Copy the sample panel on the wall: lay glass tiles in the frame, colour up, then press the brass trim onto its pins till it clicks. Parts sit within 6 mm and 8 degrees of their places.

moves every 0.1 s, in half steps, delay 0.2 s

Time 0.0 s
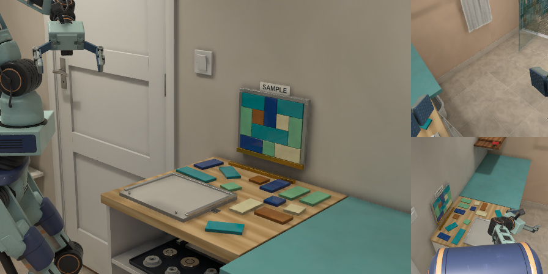C517 R415558598526547416405499470138e316497679

hold
B500499501
B498496502
B497492505
B495488507
B494485510
B492482512
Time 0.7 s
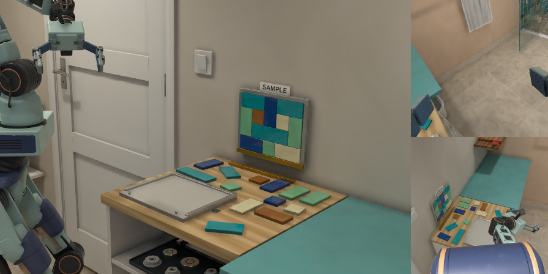C517 R415558597527547416405500470138e315497678

B491478514
B489475515
B488472517
B487469519
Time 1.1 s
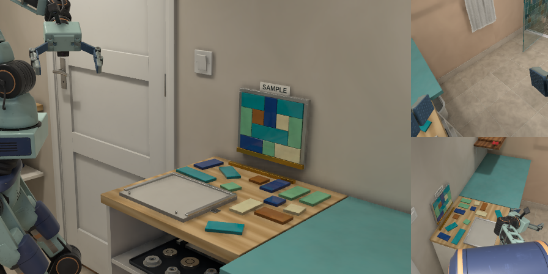C517 R415558592529547417406499467138e313497668

B487466521
B486466522
B485464523
B485463523
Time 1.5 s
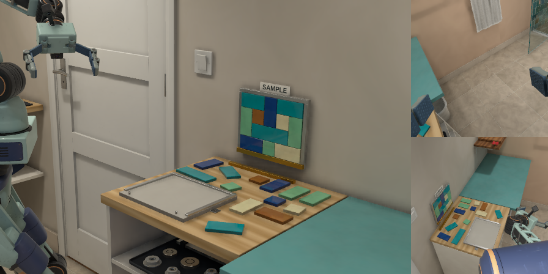C517 R415558581534547419408500461138e309497653

B485462524
B485461524
B484461525
B484462524
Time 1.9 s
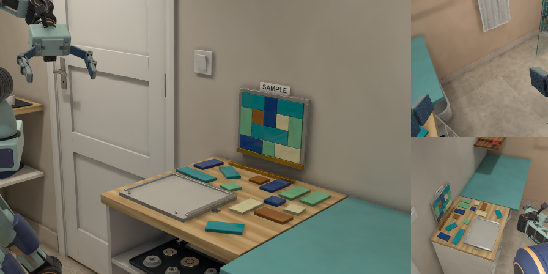C517 R416558569540547421411500455138e305497633

B484462524
B485462523
B486464522
B487467521
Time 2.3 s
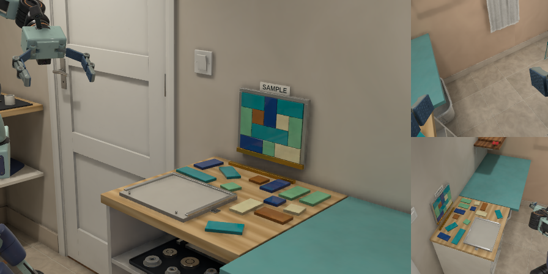C517 R418558557546547424414499448138e303497613

B487469520
B488472518
B489474516
B490477515
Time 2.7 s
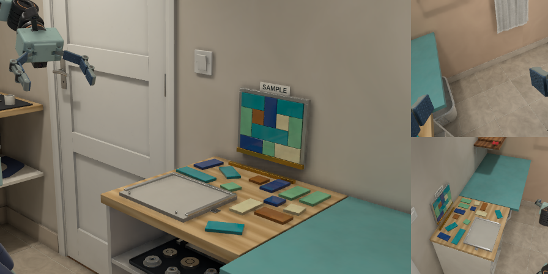C517 R421558547550547428418500443138e302497595

B492480513
B493483511
B495487508
B496491505
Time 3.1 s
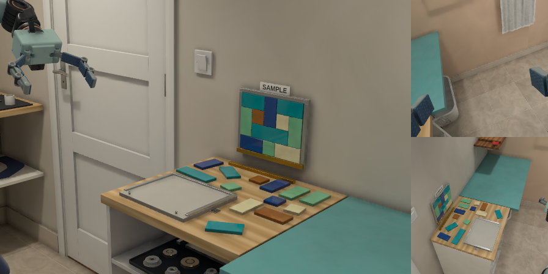C517 R423558540553547430420500439138e302497582

B498495503
hold
B500498502
B501494503
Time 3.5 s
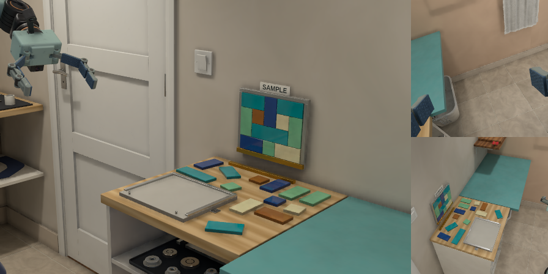C517 R424558536555547431422500438138e302497577

B502490505
B503487507
B504484509
B504481511
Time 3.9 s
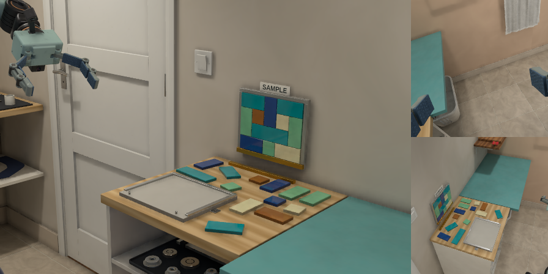C517 R426558535556547431422500437138e304497574

B505479512
B506476514
B507473516
B507470517
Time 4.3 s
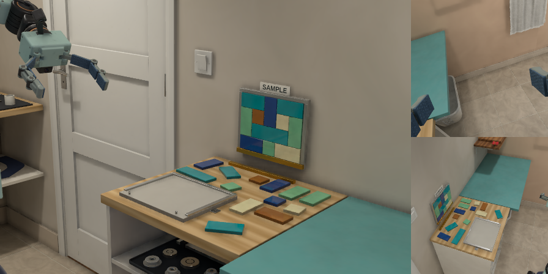C517 R432558532558547433424500434138e309497567

B507468518
B508466519
B509465520
B509464521
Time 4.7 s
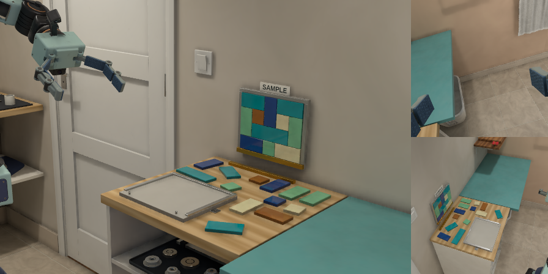C517 R443558527561547436428500431138e318497556

B509462522
B509462522
B509462522
B509461522
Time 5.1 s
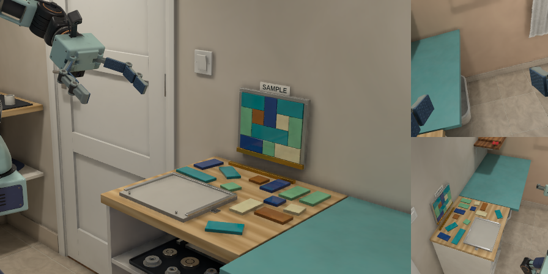C517 R457558522565547440432500426138e331497542

B510461522
B510462522
B509463521
B508463521
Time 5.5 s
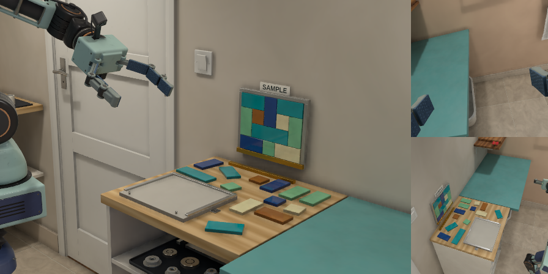C517 R472558516569547445438500422138e344497529

B508465520
B508467519
B508469518
B507471517
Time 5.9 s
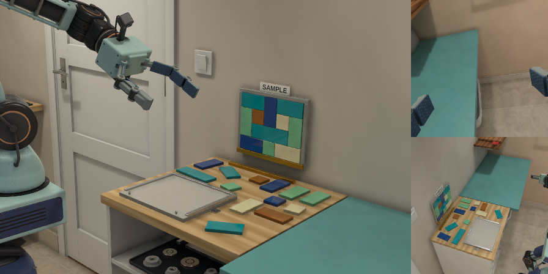C517 R486558513572547449443500418138e358497517

B507473516
B506475514
B505478512
B504482510
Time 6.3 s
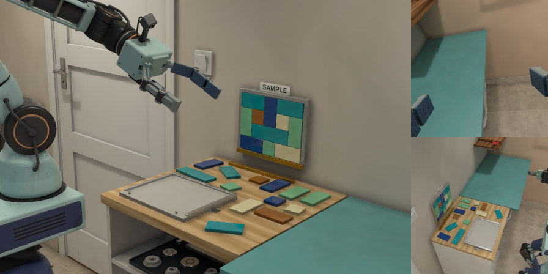C517 R498558511575547453447500415138e370497508

B504485509
B503488507
B502491505
B501494503
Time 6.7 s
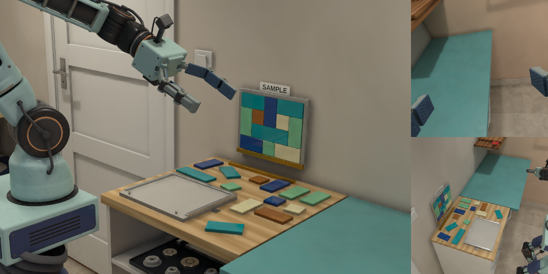C517 R506558509576547456450500413138e378497503

hold
hold
hold
hold
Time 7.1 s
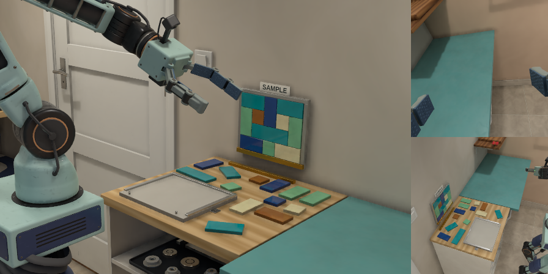C517 R509558509577547456451500413138e381497501

hold
Re503500492
Re512502477
Re518502466
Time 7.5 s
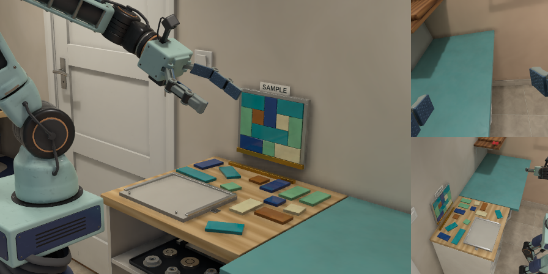C517 R508558509577547456451500413138e380497501

Re520504465
Re521504464
R500500500500500500460e521504464
R505504507500496500460e518504477
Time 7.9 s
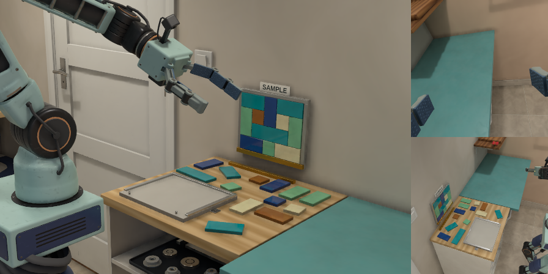C517 R509558509577547456451500413138e384497495

R511510515499490503460
R522516530498480505460
R531520541497470508460
R534526548497466508460
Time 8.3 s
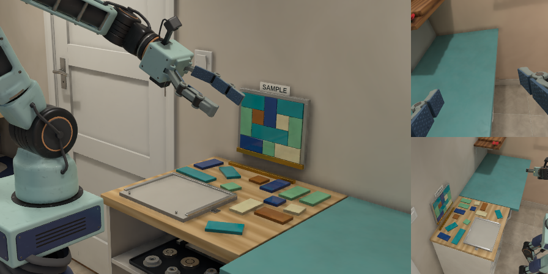C517 R510559511578548460456498410107e387498489

R532528552497464508472
R529530551497464508500
R524530550497464508500
R522534554497462508500
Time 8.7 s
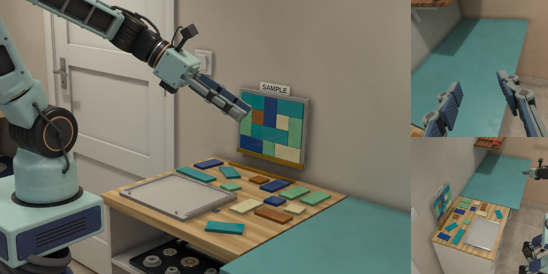C517 R517565522583552479479494402057e391497489

R519534553497462508500
R515534554497464508500
R512536556497464508500
R507540556498464510500
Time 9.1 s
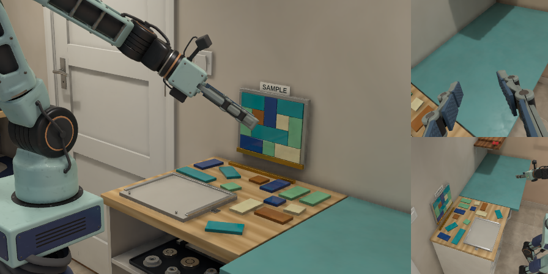C517 R522572533582557500507490401057e396495490

R504540555498464510500
R501542556497464508500
R499544557497464508500
R493546558498464510500e549486531
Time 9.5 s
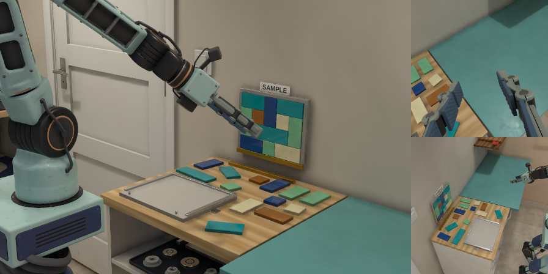C517 R524581545575563520534489407057e403492494

R491548559498464510500e554488533
R486548558497464508500e550486559
R483552560497464508500e547486591
R481552561497464508500e548490610
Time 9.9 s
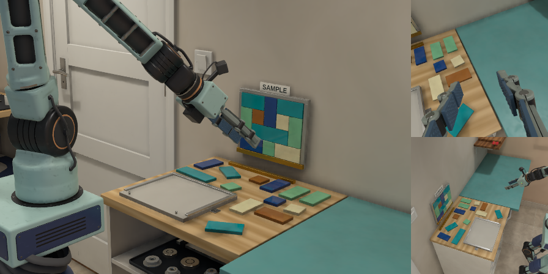C517 R523590556565567535556490418057e413489502

R478554560497464508500e548498619
R473554562497464508500e550508624
R468556562497466508500e551518615
R465558564497464508500e552526608
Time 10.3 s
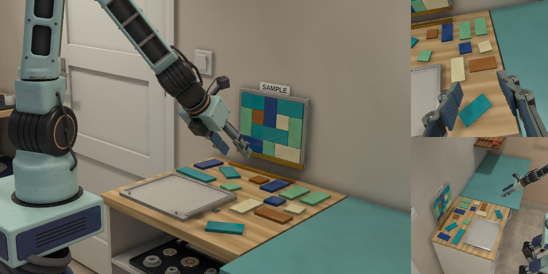C517 R518603571547573550579492439057e424487524

R464558562498464510500e550534594
R461558561498464510500
R459560562497466508500
R469546549498474505500
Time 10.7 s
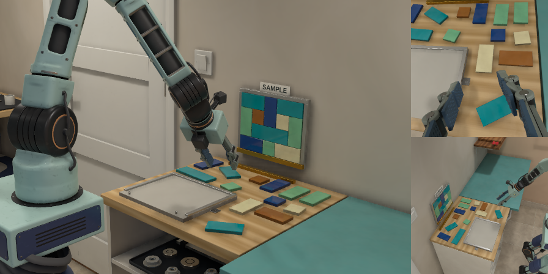C517 R510616585527577558593496463057e435492548

R477532532500482504500
R487516515499490503500
hold
hold
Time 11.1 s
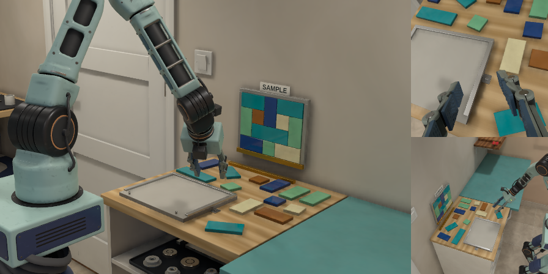C517 R504625594513579560598500479057e442499560

hold
R510510489500500500540
R519524474502500499540
R532544458502500499540
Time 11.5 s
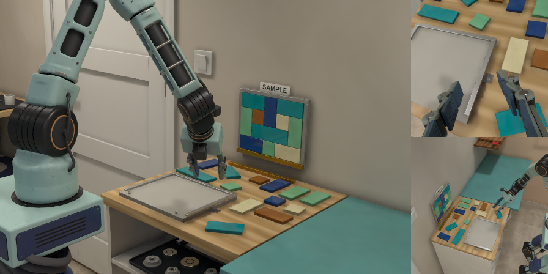C517 R503625594512579560598500480057e442500561

R540560443500502500538
R540572443500502500500
R534570452
R522556466e559556515
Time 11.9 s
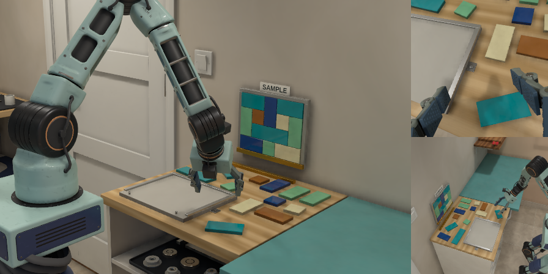C517 R511636584512579561598500480103e454508565

R512536482
R506518493
hold
hold
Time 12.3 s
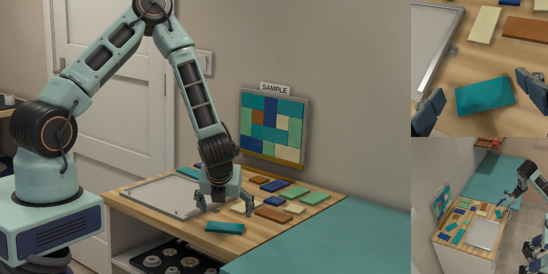C517 R515647578512578561598500480107e468519568

hold
hold
R497510499
R497522499
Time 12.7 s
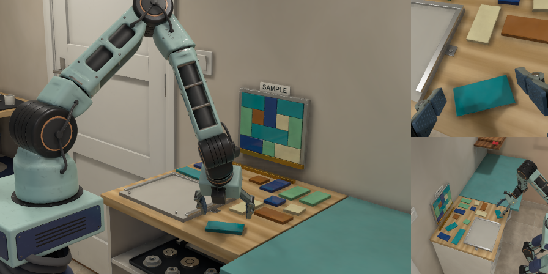C517 R515647578513578561598500480107e468520568

R498532501
R498534501
R500528500
R500518500
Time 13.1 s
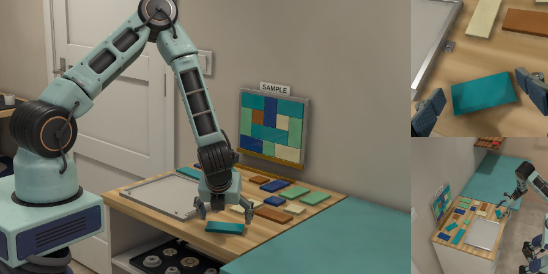C517 R514652578512578561598500480107e471523569

hold
hold
hold
R500500500500500500460
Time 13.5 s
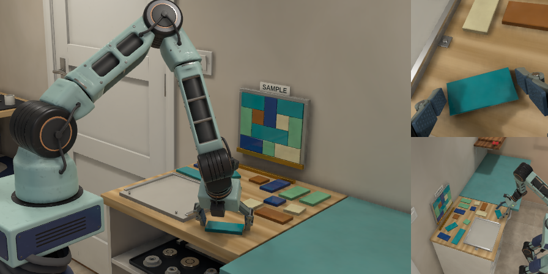C517 R514655578512578561598500480107e473527570

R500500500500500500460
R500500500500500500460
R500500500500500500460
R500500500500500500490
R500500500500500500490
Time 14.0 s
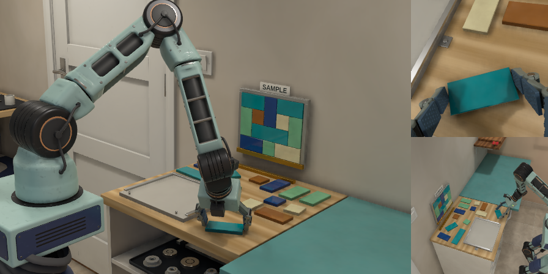C517 R514655578512578561598500480099e473526570

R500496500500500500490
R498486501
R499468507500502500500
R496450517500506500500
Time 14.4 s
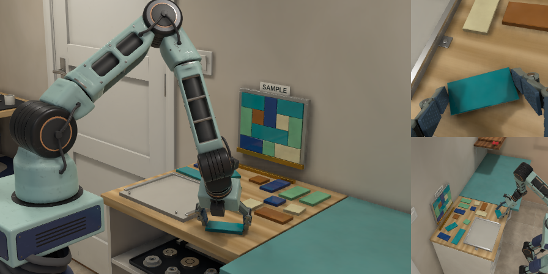C517 R514655578512578561598500480098e473526570

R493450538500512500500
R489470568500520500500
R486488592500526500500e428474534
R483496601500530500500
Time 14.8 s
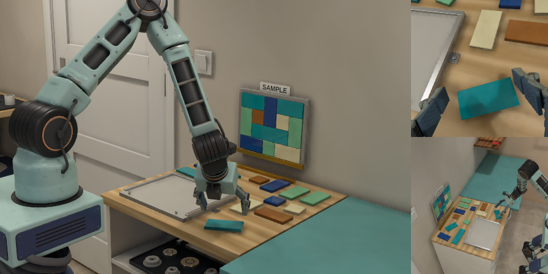C517 R513645584517578560596500473099e465518569

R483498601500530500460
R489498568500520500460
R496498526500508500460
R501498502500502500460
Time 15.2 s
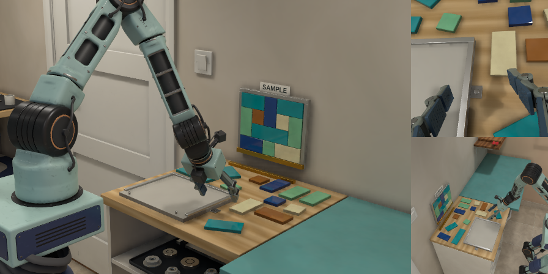C517 R510644606529578555589500454083e449513576

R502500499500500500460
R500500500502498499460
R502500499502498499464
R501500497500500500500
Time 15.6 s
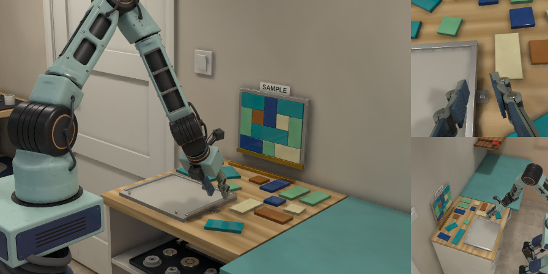C517 R509644607530579554588500452029e447512577

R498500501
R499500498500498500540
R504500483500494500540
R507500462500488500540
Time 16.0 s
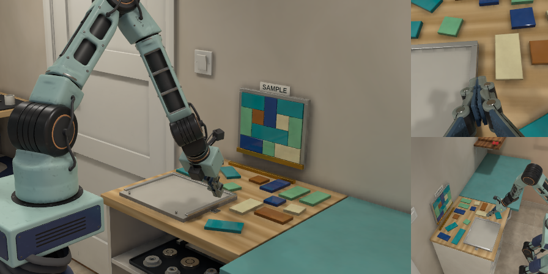C517 R509644607530578555588500452000e447513577

R510500434500480500540
R515504415500474500540
R515514410500474500540
R513522420500478500540
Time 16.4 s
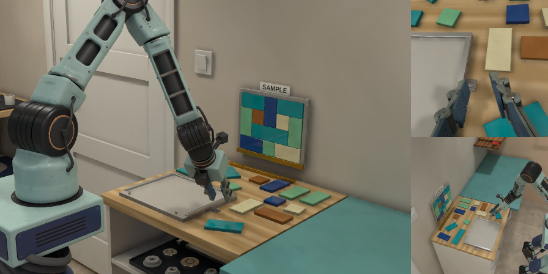C517 R511644596524578557593500462042e452513574

R510524443500486500540
R505520467500494500529
R502512486500498500500
hold
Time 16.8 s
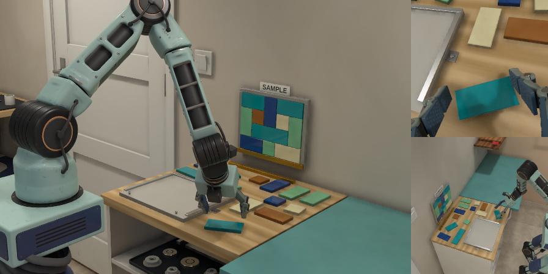C517 R514649581515578560597500476099e466519570

hold
R499502503
R499514503
R497526503498498501500
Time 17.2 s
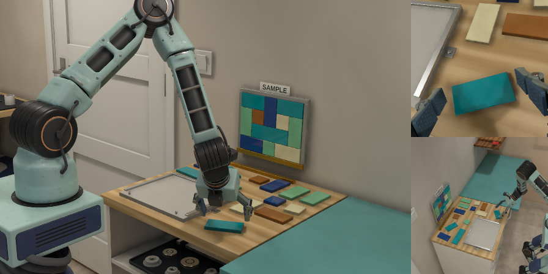C517 R514650580515578560597500476107e468521569

R499528503
R500522500
hold
R500504500
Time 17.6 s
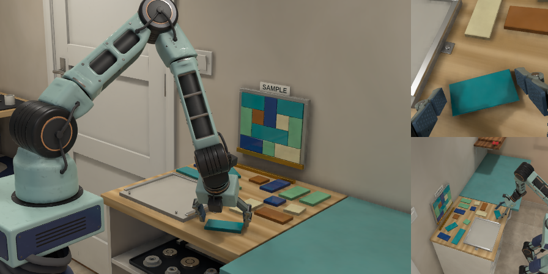C517 R514655581514579560597500477107e470524571

hold
hold
R500498500500500500460
R500498500500500500460
R500500500500500500460
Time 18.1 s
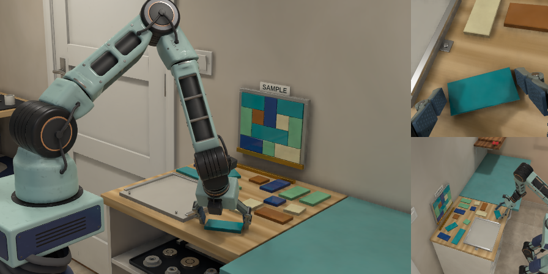C517 R514656581514579560597500477107e471526571

R500502500500500500460
R500500500500500500490
R500492500500500500490
R499480503500500500490
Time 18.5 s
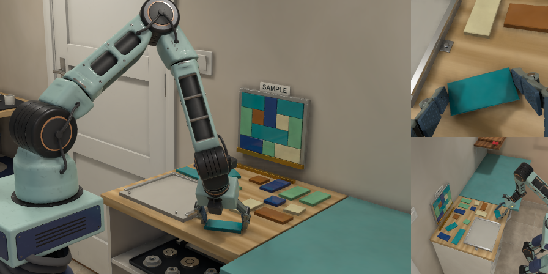C517 R514655581514579560597500477098e471525571

R498460510500504500500
R496448521500508500500e452456499
R492456552500514500500
R487478580500522500500
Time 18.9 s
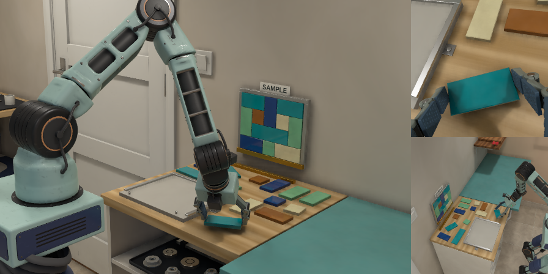C517 R514651582515579560597500476098e468521570

R484492592500528500500
R484496597500528500500
R485496596500528500500
R485498596500528500500
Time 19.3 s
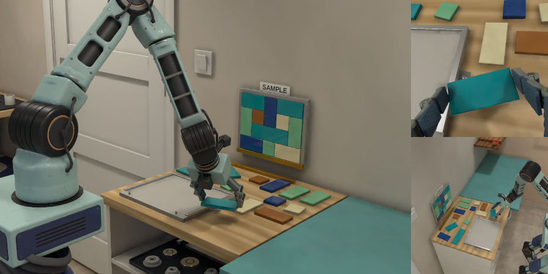C517 R511645597524579557592500461098e454514574

R485500594500526500500
R484504592500524500500
R487508584500520500500
R488512577502516499500
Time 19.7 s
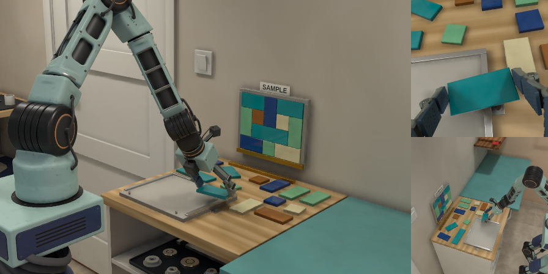C517 R508645618535579550582500442098e440513581

R493512553502510499500
R495508533500506500500
R498504514
hold
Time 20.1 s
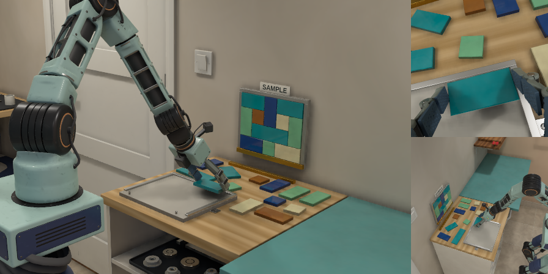C517 R505647634541579545574500433098e432517588

hold
hold
hold
R496508502502500499500
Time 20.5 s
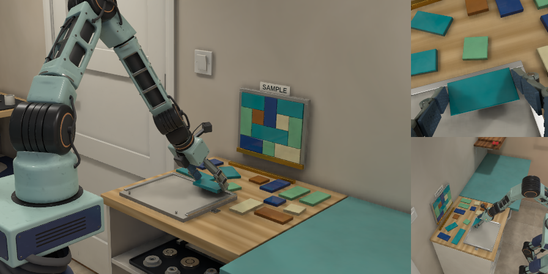C517 R505648636542579545573500432098e431518589

R495518504
R498520505
R501516502
R501508502502500499500
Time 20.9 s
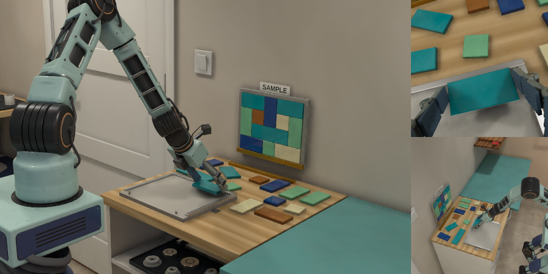C517 R504649636542578546573500432098e430520591

R502504504
hold
hold
R501500502500500500510
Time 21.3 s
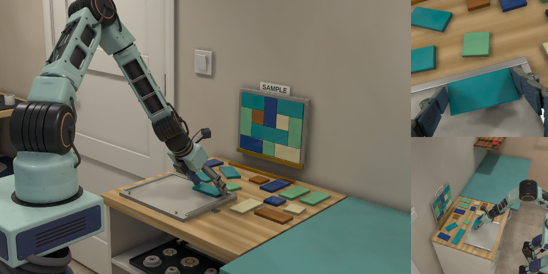C517 R504652637542578546573501432098e430523593

R501500502500500500506
hold
hold
R500500500499500498500
